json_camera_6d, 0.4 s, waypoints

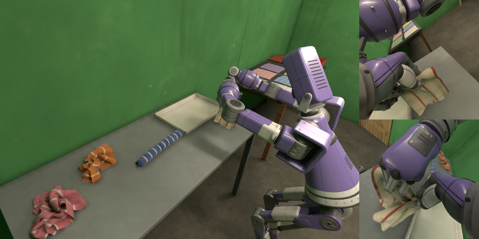R 298 -112 1471, -4 83 56, -64 41 -65, 0, tips 15 36 125, 22 49 125, 4 50 126, -13 47 122. L 364 -80 1426, -4 83 55, -64 40 -66, 0, tips 15 -37 125, 22 -50 126, 5 -50 126, -13 -49 122. Base. Camera 1702, 5 -83 -56
{"right": {"position": [0.298, -0.112, 1.471], "rotation": [0.769, 0.384, -0.510, -0.637, 0.411, -0.652], "gripper": 0.000, "thumb": [0.015, 0.036, 0.125], "index": [0.022, 0.049, 0.125], "middle": [0.004, 0.050, 0.126], "ring": [-0.013, 0.047, 0.122]}, "left": {"position": [0.364, -0.080, 1.426], "rotation": [0.767, 0.380, -0.517, -0.640, 0.401, -0.655], "gripper": 0.000, "thumb": [0.015, -0.037, 0.125], "index": [0.022, -0.050, 0.126], "middle": [0.005, -0.050, 0.126], "ring": [-0.013, -0.049, 0.122]}, "base": [0.000, 0.000, 0.000]}

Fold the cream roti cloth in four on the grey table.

{"right": {"position": [0.323, -0.149, 1.479], "rotation": [0.758, 0.393, -0.521, -0.651, 0.405, -0.642], "gripper": 0.000, "thumb": [0.019, 0.070, 0.108], "index": [0.019, 0.029, 0.115], "middle": [0.005, 0.040, 0.120], "ring": [-0.013, 0.048, 0.122]}, "left": {"position": [0.389, -0.114, 1.433], "rotation": [0.756, 0.388, -0.527, -0.653, 0.396, -0.646], "gripper": 0.000, "thumb": [0.019, -0.071, 0.108], "index": [0.019, -0.032, 0.117], "middle": [0.005, -0.040, 0.120], "ring": [-0.013, -0.047, 0.121]}, "base": [0.000, 0.000, 0.000]}
